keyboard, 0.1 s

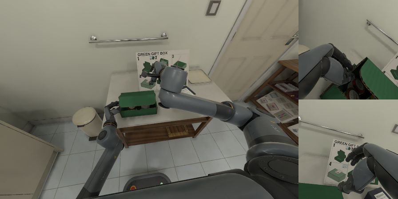R 14 307 439, -35 84 42, 19 -38 91, 59, tips 17 9 124, 27 85 125, 6 85 125, -13 40 66. L -181 474 387, 48 23 85, 87 1 -50, 6, tips 18 -35 124, 24 -57 124, 6 -57 125, -13 -41 59. Base. Head -8 48. Camera 579, 0 74 67, 100 0 0

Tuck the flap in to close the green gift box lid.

R> a15 f4 s8 q1 l4 L> x5
